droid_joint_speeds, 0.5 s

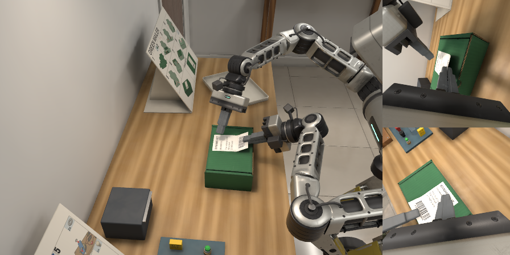R joints 116 30 -109 82 -55 55 -21, 552 -44 971, 25 53 -81, 90 -43 -1, 0. L joints 87 19 -81 123 -150 95 -1, 466 -22 955, 86 -19 -48, -49 1 -87, 0. Torso joints 275. Base. Camera 523 795 1688, 11 -76 -64, -99 -12 -3

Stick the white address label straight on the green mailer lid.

[-0.09, -0.04, -0.04, 0.03, -0.08, -0.13, 0.04, 1.00, -0.02, 0.01, 0.00, 0.00, 0.01, -0.02, 0.01, 1.00, 0.000, 0.000, 0.000, 0.000]
